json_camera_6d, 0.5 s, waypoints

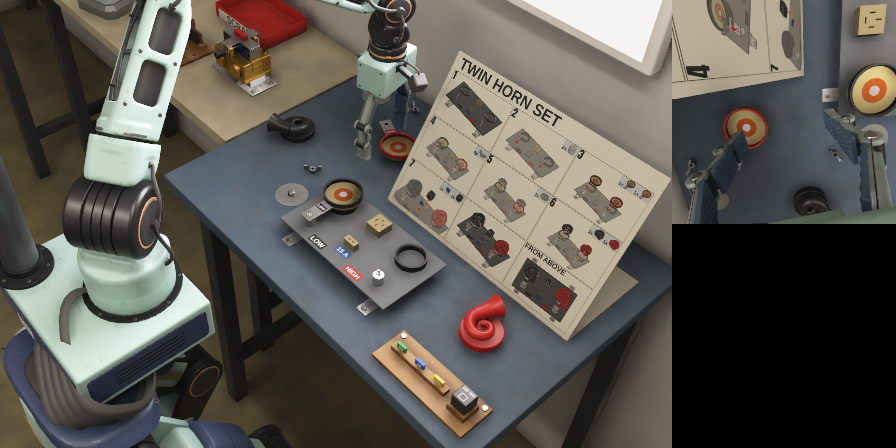R 86 -161 1487, 0 70 72, -62 56 -55, 100. Base. Camera 1056, 1 -69 -72
{"arm": {"position": [0.086, -0.161, 1.487], "rotation": [0.787, 0.444, -0.428, -0.617, 0.561, -0.552], "gripper": 0.100}, "base": [0.000, 0.000, 0.000]}

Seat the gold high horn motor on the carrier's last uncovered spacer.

{"arm": {"position": [0.118, -0.183, 1.537], "rotation": [0.287, 0.692, -0.663, -0.958, 0.202, -0.205], "gripper": 0.100}, "base": [0.000, 0.000, 0.000]}
